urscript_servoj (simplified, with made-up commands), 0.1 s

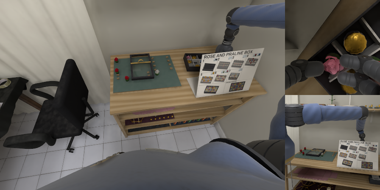R joints 100 51 -130 63 -74 15 62, 799 -721 47, -15 -12 -98, 76 62 -19, 22, tips 0 -25 159, 15 20 160, -15 19 161. Torso joints 705. Base. Head -6 57. Camera 127 -16 717, 54 -5 -84, -10 -99 -1
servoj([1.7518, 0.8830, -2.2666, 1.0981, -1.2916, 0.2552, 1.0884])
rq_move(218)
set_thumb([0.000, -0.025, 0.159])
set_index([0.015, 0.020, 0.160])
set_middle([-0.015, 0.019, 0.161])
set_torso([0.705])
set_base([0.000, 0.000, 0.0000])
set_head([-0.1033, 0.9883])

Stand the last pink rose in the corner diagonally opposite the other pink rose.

rq_move(212)
set_thumb([0.000, -0.027, 0.159])
set_index([0.015, 0.023, 0.160])
set_middle([-0.015, 0.022, 0.161])
set_base([0.000, 0.000, -0.0001])
set_head([-0.1013, 0.9883])
